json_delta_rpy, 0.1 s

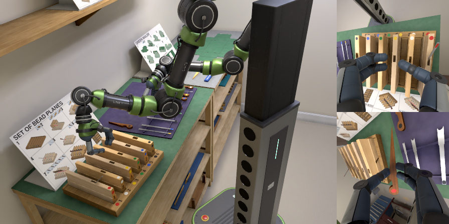R 403 294 165, -14 53 -84, 27 -79 -55, 10, tips 0 -14 145, 12 14 146, -12 14 146. L 185 631 209, -22 -38 -90, -36 89 -28, 20, tips 0 19 129, 12 -18 131, -12 -18 131. Base. Camera -726 936 972, 69 -47 -55, -60 -80 -8

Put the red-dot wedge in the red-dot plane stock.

{"right": {"position": {"x": -10.4, "y": 20.7, "z": 6.5}, "rotation": {"roll": 3.3, "pitch": 1.1, "yaw": -1.3}, "grip": 0.00}, "left": {"position": {"x": 5.7, "y": -14.8, "z": 6.1}, "rotation": {"roll": 0.2, "pitch": -5.5, "yaw": -0.3}}}
